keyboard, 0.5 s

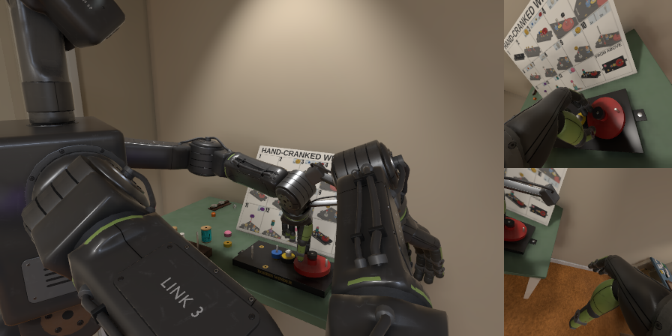R 213 296 442, -1 100 0, 84 1 54, 96, tips 15 -12 123, 21 106 124, 4 106 125, -13 107 122, -28 104 102. L 122 399 718, 0 100 -1, -20 -1 -98, 26, tips 11 -28 123, 24 -69 125, 6 -69 125, -10 -41 66, -22 -39 59. Base. Camera 1264, 0 24 97, 100 1 0

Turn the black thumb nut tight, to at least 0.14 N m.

R> d1 f1 s1 L> d48 f1 s1 z3 thumb 3 3 1
